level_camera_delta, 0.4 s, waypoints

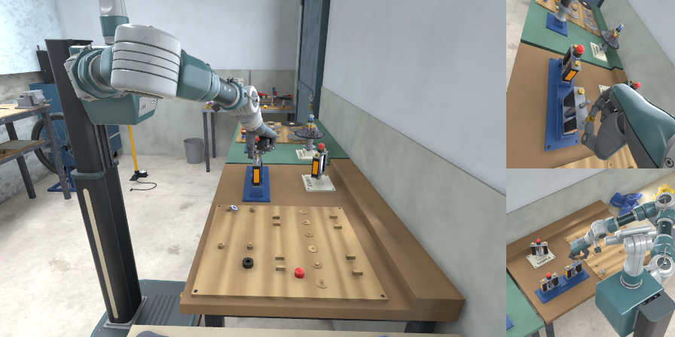R 16 316 843, -1 100 0, 55 0 83, 2, tips 17 34 106, 18 57 108, 6 45 62, -10 42 56, -22 42 51. Base. Camera 440, 0 38 92, 100 -1 0

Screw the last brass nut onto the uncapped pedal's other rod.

R501503501500500500498t501506497i502492496m500499501r500500500l501500500 B500500500
